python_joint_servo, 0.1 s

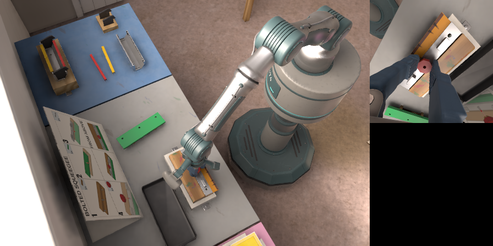R joints -37 54 76 0 49 83, 566 397 911, 0 0 -100, 72 69 0, 28. Torso joints 244. Base. Camera 664 822 2111, -7 -46 -88, -99 12 1
arm.servo_j([-0.637, 0.944, 1.335, 0.004, 0.855, 1.441])
arm.gripper.move(0.028)
torso.move(0.244)
base.move(0.000, 0.000, 0.000)

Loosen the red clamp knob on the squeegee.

arm.servo_j([-0.650, 0.934, 1.355, 0.000, 0.841, 0.949])
arm.gripper.move(0.000)
